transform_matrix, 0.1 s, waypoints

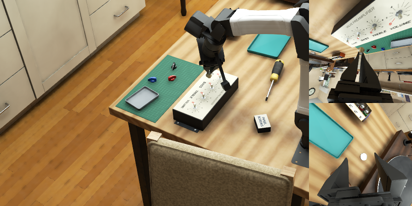R 311 -302 120, 61 3 -79, 62 -65 44, 75. L 420 240 133, 37 -42 -83, 80 60 5, 8. Camera -116 1414 1181, 40 -62 -67, -88 -46 -10
right matrix: 0.499 0.619 0.606 0.311 0.761 -0.647 0.034 -0.302 0.413 0.445 -0.795 0.120; gripper: 0.075
left matrix: -0.472 0.800 0.370 0.420 0.681 0.598 -0.423 0.240 -0.560 0.052 -0.827 0.133; gripper: 0.008

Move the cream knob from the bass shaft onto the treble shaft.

left matrix: -0.476 0.786 0.395 0.428 0.674 0.614 -0.410 0.268 -0.565 0.071 -0.822 0.121; gripper: 0.003
